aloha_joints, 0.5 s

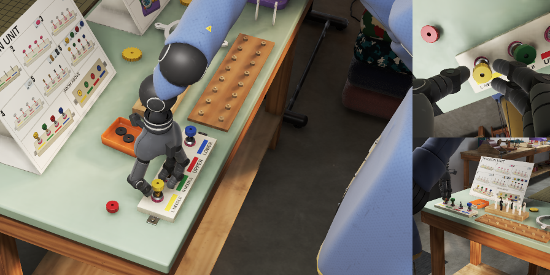R joints 132 -6 -114 111 -48 29 -47, 535 240 932, 0 -1 -100, -25 -97 1, 31, tips 0 -28 176, 15 26 178, -15 26 178. Torso joints 543. Base. Camera -86 1071 2071, 37 -62 -69, -82 -56 6
[2.307, -0.109, -1.994, 1.935, -0.846, 0.513, -0.815, 0.20, 0.000, -0.028, 0.176, 0.015, 0.026, 0.178, -0.015, 0.026, 0.178, 0.543, 0.000, 0.000, 0.000]

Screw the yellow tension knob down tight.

[2.411, -0.154, -2.101, 1.951, -0.657, 0.544, -1.786, 0.20, 0.000, -0.028, 0.177, 0.015, 0.026, 0.178, -0.015, 0.026, 0.178, 0.544, 0.000, 0.000, 0.000]
